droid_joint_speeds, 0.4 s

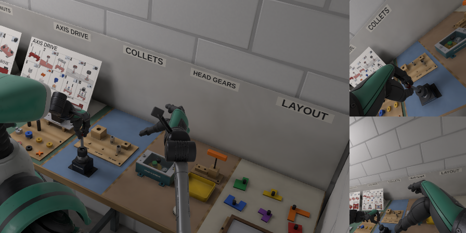R joints 54 57 -33 124 -93 46 -123, 430 -43 483, -4 85 -52, 94 21 27, 96, tips 15 -12 123, 21 106 124, 4 106 125, -13 107 122, -28 104 102. L joints 55 90 -71 129 41 -65 78, 405 361 178, 1 1 -100, -91 -42 -1, 4, tips 15 -36 125, 24 -55 126, 7 -55 126, -10 -41 61, -21 -40 55. Torso joints 394. Base. Camera -178 -760 1148, 57 60 -57, 77 -63 10

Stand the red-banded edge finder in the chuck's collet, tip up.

[0.00, 0.01, 0.01, 0.01, 0.00, 0.00, 0.01, 0.00, 0.000, 0.000, 0.000, 0.000, 0.000, 0.000, 0.000, 0.000, 0.000, 0.000, 0.000, 0.000, 0.000, 0.000, 0.000, -0.01, 0.02, -0.01, 0.02, -0.03, 0.01, 0.02, 1.00, 0.000, 0.000, 0.000, 0.000, 0.000, 0.000, 0.000, 0.000, 0.000, 0.000, 0.000, 0.000, 0.000, 0.000, 0.000, 0.000, 0.000, 0.000, 0.000]
